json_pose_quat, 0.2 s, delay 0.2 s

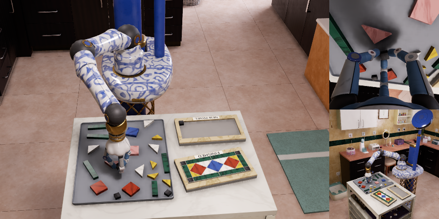R 627 -44 856, 0 0 -100, 27 96 0, 21, tips 0 -20 146, 16 9 146, -15 9 146. Base. Camera 1767 32 2001, -79 6 -61, 7 100 1
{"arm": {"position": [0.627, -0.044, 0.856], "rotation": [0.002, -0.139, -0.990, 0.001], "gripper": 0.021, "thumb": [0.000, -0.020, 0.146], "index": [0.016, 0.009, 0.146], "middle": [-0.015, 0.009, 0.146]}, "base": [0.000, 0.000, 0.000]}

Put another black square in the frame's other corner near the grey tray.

{"arm": {"position": [0.589, 0.015, 0.873], "rotation": [0.000, -0.018, -1.000, 0.000], "gripper": 0.006, "thumb": [0.000, -0.017, 0.145], "index": [0.013, 0.008, 0.145], "middle": [-0.011, 0.006, 0.144]}}
